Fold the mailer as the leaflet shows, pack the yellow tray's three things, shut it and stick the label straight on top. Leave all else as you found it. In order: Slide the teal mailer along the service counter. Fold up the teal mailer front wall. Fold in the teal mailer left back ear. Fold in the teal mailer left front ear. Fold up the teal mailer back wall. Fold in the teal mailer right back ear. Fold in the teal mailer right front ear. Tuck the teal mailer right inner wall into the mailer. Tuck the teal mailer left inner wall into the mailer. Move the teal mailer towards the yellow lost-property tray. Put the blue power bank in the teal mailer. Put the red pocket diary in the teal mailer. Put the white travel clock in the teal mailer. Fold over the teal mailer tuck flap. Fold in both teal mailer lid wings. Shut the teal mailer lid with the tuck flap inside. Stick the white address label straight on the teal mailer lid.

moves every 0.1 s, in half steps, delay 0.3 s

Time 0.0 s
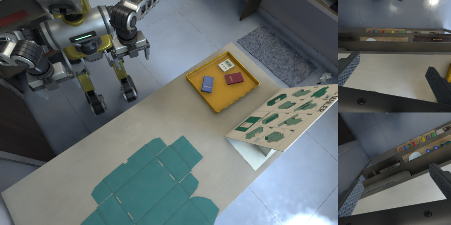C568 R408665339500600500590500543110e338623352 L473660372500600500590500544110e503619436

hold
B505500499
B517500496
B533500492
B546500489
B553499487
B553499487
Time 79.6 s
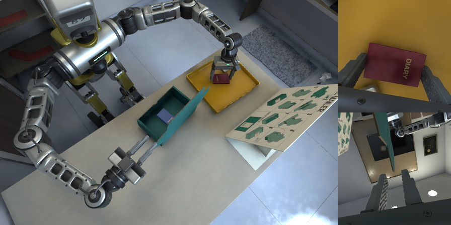C568 R496648289566500575425500566024e400655288 L578709386501597475400500495087e533662456

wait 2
L502484501
L502464501
L498450499e498476493
L498452499
L500470500
hold
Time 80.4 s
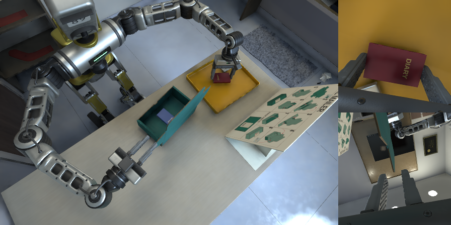C568 R496648289566500575425500566024e400655288 L578705386501597475400500495087e533660456

hold
hold
L492468498
L479440494500504500500
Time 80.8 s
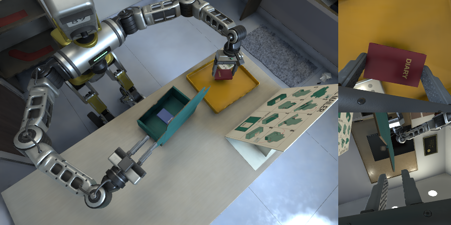C568 R496648289566500575425500566024e400655288 L578699386501597475400500495087e532657455

L455444489500518500500
L435464486502530501500
L423474480502534501500
L414476473500536500500
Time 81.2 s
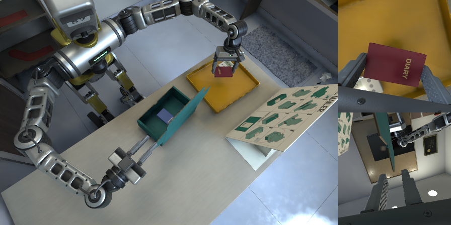C568 R496648289566500575425500566024e400655288 L575690385501597475400500498087e532655454

L412480465500534500500e497486495
L415484455499532502500e497480482
L418490444499526502500e501484467
L423496434499518502500e502488455
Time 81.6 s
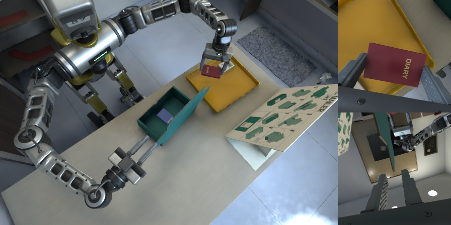C568 R496648289566500575425500566024e400655288 L558685380495597477403501524087e531653456

L429500428500514500500e501486446
L432504425500514500500e499488437
L433504423500516500500e495486430
L433504423499514502500e491486429
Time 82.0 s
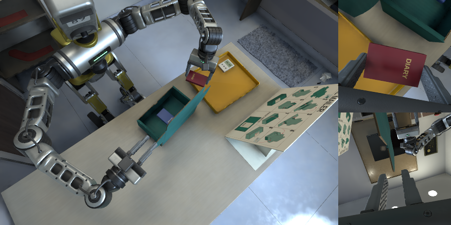C568 R496648289566500575425500566024e400655288 L540683367490597478409500540087e531649449

L433502423498514501500
L435502423498514499500
L435502423500514500500
L433504423500514500500
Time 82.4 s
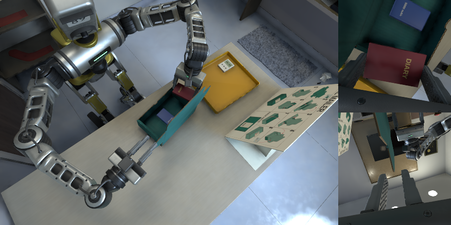C568 R496648289566500575425500566024e400655288 L525684350487597480414499550087e530646434

L433504423498514499500
L434506425498514499500
L444524434500512500500
L457548448500510500500
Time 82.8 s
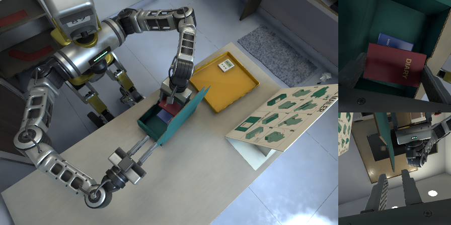C568 R496648289566500575425500566024e400655288 L508685331485597481421500561087e523645412

L477578471e496530476
L494598492e511534497
L499586502e515534504
L499558502
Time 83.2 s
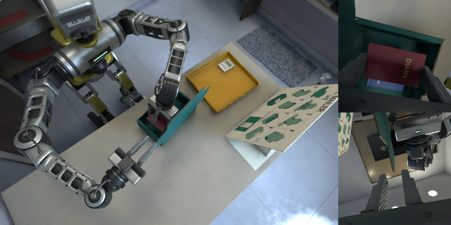C568 R496648289566500575425500566024e400655288 L499692320484597482425500566087e518647401

L500526500
hold
L502500501
hold
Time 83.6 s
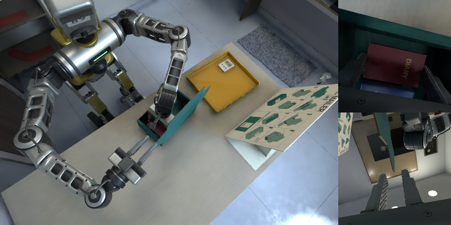C568 R496648289566500575425500566024e400655288 L499709320484597482425500566087e520654400

L500500500500500500510
L500500500500500500508
L500492500
L499450502
L499404502
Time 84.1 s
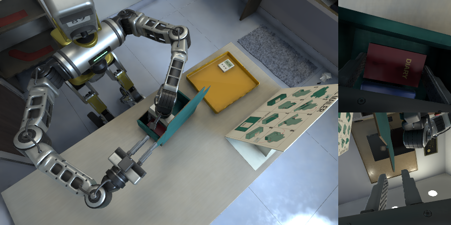C568 R496648289566500575425500566024e400655288 L499709319484597482425500566097e521655400

L506386510500498500500
L518398524500494500500
L550438558500480500500
L578476591500468500500
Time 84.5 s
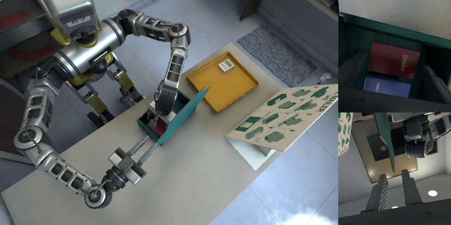C568 R496648289566500575425500566024e400655288 L499698320484597482425500566095e519650401

L593496605500464500500e546496615
L593500605500464500500e536502614
L591498605500464500500e527508612
L593498605502464501500e516510604
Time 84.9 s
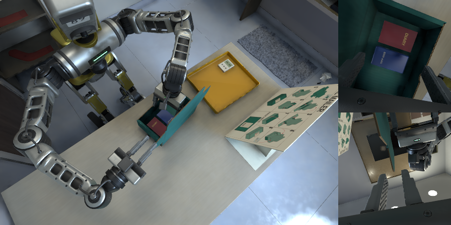C568 R496648289566500575425500566024e400655288 L512683335488597479415500552095e526644420

L593498605502464501500
L593500603500464500493
L596504600502462501500
L597508596502458501500
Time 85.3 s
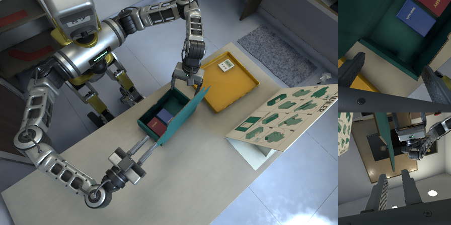C568 R496648289566500575425500566024e400655288 L532683358494597476404500526095e530646444

L600512593500454500500e490516564
L605518592501450498500e492518552
L606522588502450499500e493520538
L606524586502450501497e494518527
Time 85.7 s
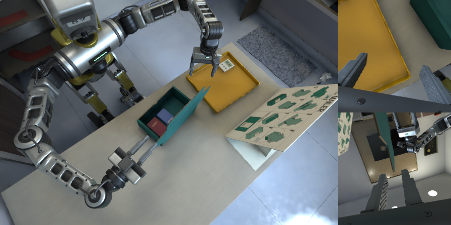C568 R496648289566500575425500566024e400655288 L550684378499597475400499500088e530651457

L608522587500450500497e497514518
L599520582501452498500
L561514550501470498500
L521504514
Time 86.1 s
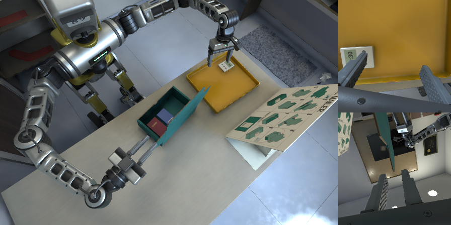C568 R496648289566500575425500566024e400655288 L573688398508597477407499463088e528655466

hold
hold
hold
hold
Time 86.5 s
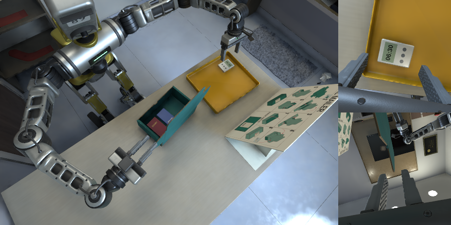C568 R496648289566500575425500566024e400655288 L587691410513597480418499443085e528656468

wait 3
L499500498
hold
L500500500
hold
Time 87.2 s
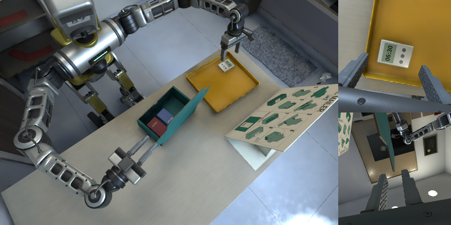C568 R496648289566500575425500566024e400655288 L587691409514597480418500443085e528656468

L500506500
L504536493
L506564487
L505564489500502500500
L501548496
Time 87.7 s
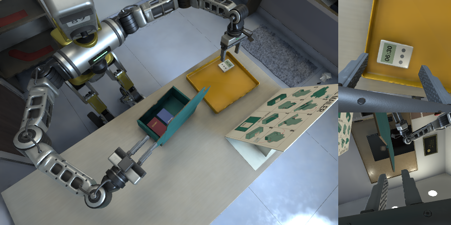C568 R496648289566500575425500566024e400655288 L587694408514597480418500443085e528657467

L500540500500500500500
L500538500
L500522500
L500506500
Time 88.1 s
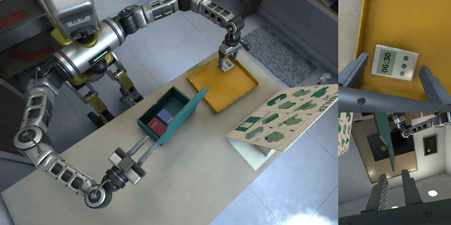C568 R496648289566500575425500566024e400655288 L588705407514597480417500444085e529660468

L500502500
L500502500500500500493
hold
L500502500500500500493
hold
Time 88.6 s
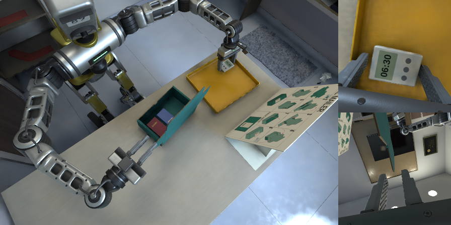C568 R496648289566500575425500566024e400655288 L588709407514597480417500444085e529662468

L500502500500500500493
hold
L500502500500500500493
hold
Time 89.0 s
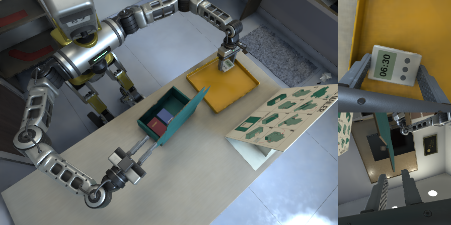C568 R496648289566500575425500566024e400655288 L588709407514597480417500444074e529662468

hold
L500468500
L498434499
L491418493
L483426487500504500500e497468489
L465444471500518500500
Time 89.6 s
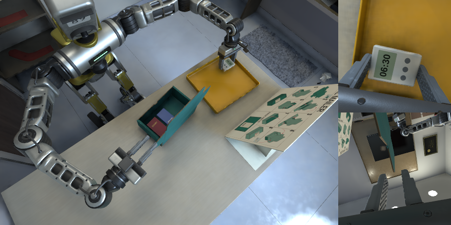C568 R496648289566500575425500566024e400655288 L588702407514597480417500444074e529660468

L444462457502530501500
L431476449502534501500
L427482444500536500500
L423486443499536502500
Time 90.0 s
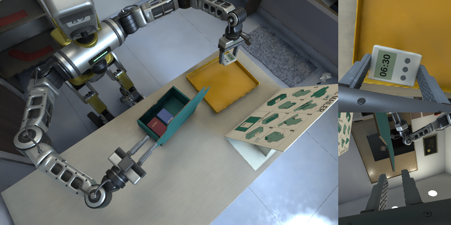C568 R496648289566500575425500566024e400655288 L582690402512597479413500451074e529655466

L423488443499536502500
L425486441500536500500e502484478
L425488441500536500500e501480473
L427490442499536502500
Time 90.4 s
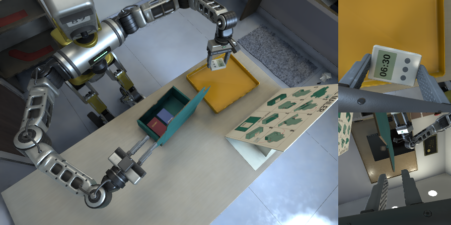C568 R496648289566500575425500566024e400655288 L566686390506597477403500476074e529654464

L432494441499536502500
L436496440500536500500
L440498441500534500500
L442500442498534501500
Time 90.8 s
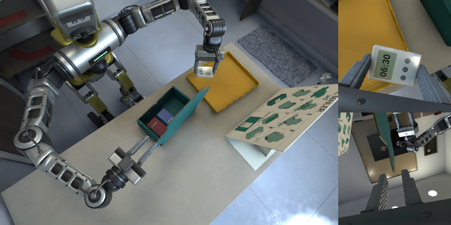C568 R496648289566500575425500566024e400655288 L548683375498597476400500508074e530649455

L444504442498536501500
L444506440500536500500e497488443
L445506439500536500500
L444504440500536500500
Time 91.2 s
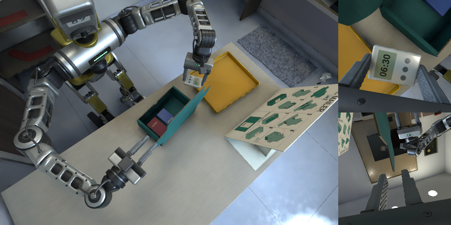C568 R496648289566500575425500566024e400655288 L535684362492597477406500534074e531648444

L447508443500534500500
L454526450498528499500
L465550461498522499500
L483580481500512500500
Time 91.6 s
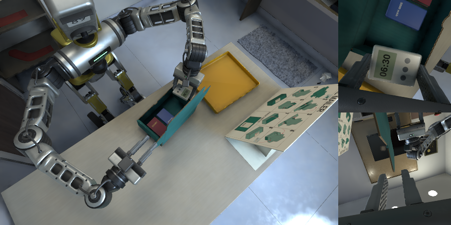C568 R496648289566500575425500566024e400655288 L522685349486597481419500558074e529646430

L495598495e511536497
L500584500e510530503
L499556502e507522504
L499528502e503512503
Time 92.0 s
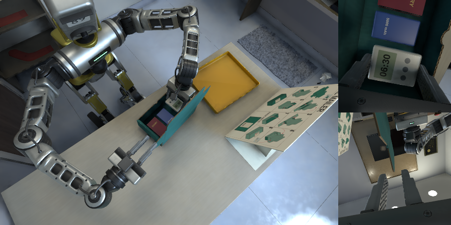C568 R496648289566500575425500566024e400655288 L518701344484597482425500566074e531653425

Le500500500
hold
hold
hold
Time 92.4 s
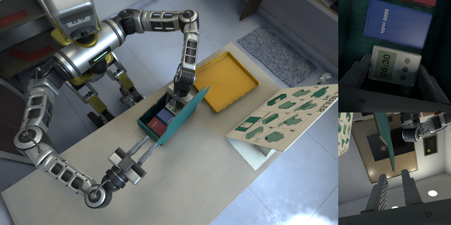C568 R496648289566500575425500566024e400655288 L518709344484597482425500566074e532656426

hold
hold
L502500501
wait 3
L500500500500500500510
L500500500500500500508
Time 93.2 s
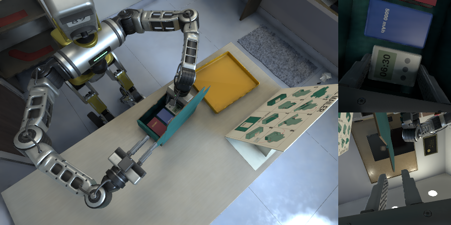C568 R496648289566500575425500566024e400655288 L518709344484597482425500566074e532655426

hold
hold
L499472502
L498424501
L499392504
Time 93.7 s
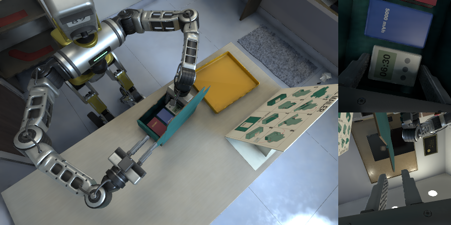C568 R496648289566500575425500566024e400655288 L518709344484597482425500566082e532655426

L506388510499500502500
L523408529495500505500
L548440557489500509500
L565462577486500513500
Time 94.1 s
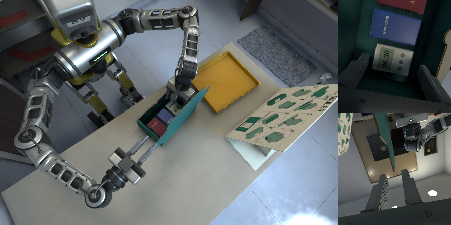C568 R496648289566500575425500566024e400655288 L518695345484597482425500566082e530650426

L570470582486502513500e509518584
R514500516500500500520 L579470566484502512462e503512563
R537498544 L592466536480500511500e502512530
R543498547 L600466506476500510500
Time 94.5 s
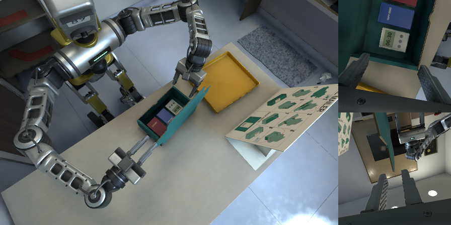C568 R496648289566500575425500566024e400655288 L527680356478594475425500566082e531649438

R522500525 L600466478475500507500
L577474470480500505500
L538488482
L510498494
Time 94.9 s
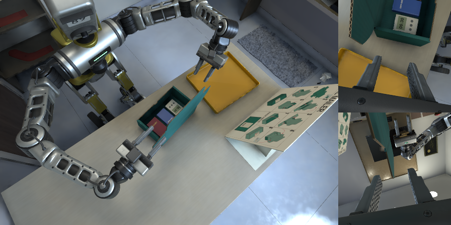C568 R502647296566500575425500566044e402654289 L546672365470587461425504566044e532652445

hold
R500500500
hold
R501500502
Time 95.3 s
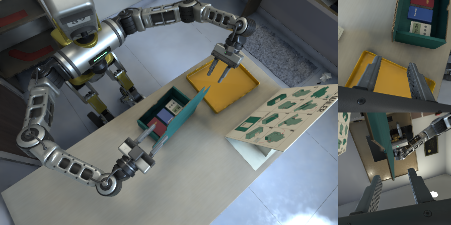C568 R502647297566500575425500566044e402654289 L557669361468582453425508566044e532651438

R511500513
R524500526
R527500530
R523500527500500500460
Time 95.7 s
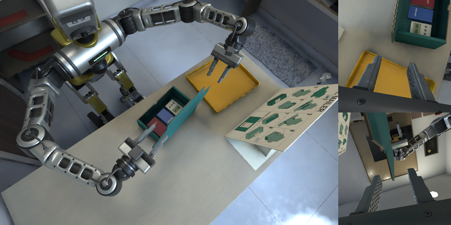C568 R502647297566500575425500566044e402654289 L557669361468583453425508566044e532651438

R515500515500502500460
R505500505500500500460
R500500500500500500489
hold
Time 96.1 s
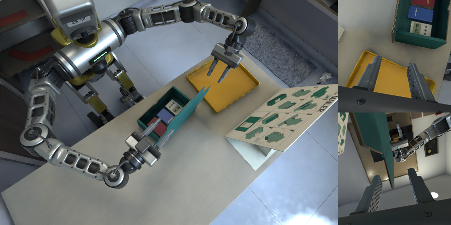C568 R507647303566500575425500566042e405654289 L557669361468583453425509566044e532651438

hold
R497500503499500498500
R476504520478500475500
R454508539454500450500
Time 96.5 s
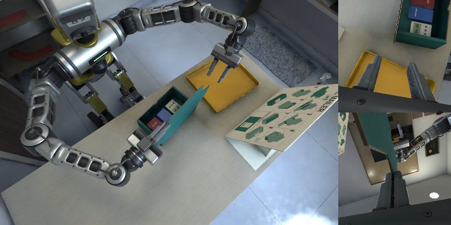C568 R508647303566500575425500566002e405654290 L557669361468583453425509566044e532651438

R448516545443500436500
R456520539442498434500e445524489
R467524528440498433500
R478524519440498433500
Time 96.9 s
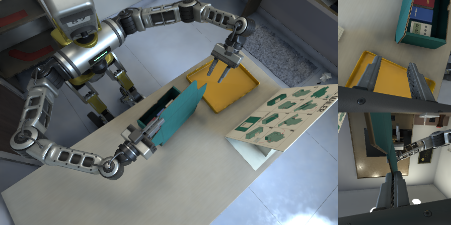C568 R502648309567500574430533563002e398655287 L557669361468583453425509566044e532651438

R487526511440498433500
R490528507440498433500
R495528505440500433500
R498528499440500433500
